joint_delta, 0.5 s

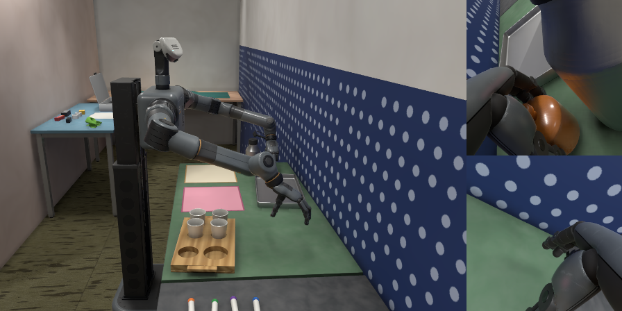R joints 16 92 -39 106 54 -39 54, 563 -477 130, 0 0 -100, 97 -23 0, 96, tips 17 -13 122, 29 106 123, 6 107 125, -18 107 121. L joints 46 62 -53 74 114 -66 -77, 586 313 45, 0 0 -100, -12 99 0, 59, tips 16 -6 124, 27 -82 125, 6 -82 124, -13 -41 58. Torso joints 665. Base. Camera 327 -1659 736, 2 95 -31, 100 -2 2

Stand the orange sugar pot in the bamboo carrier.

R500498499498500500499500 L539538493614488524634485t502475497i499513498m500512497r500500499 B500500500
